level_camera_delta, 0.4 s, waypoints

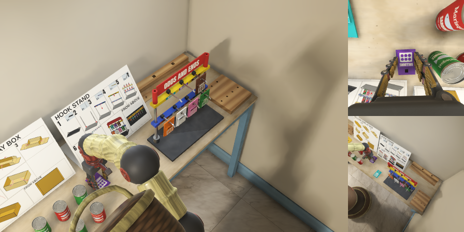R -298 1451 820, 0 100 1, -62 1 -79, 51. Base. Camera 1481, 1 78 63, 100 -1 0

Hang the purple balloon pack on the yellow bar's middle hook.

R511467506503501503496 B500500500
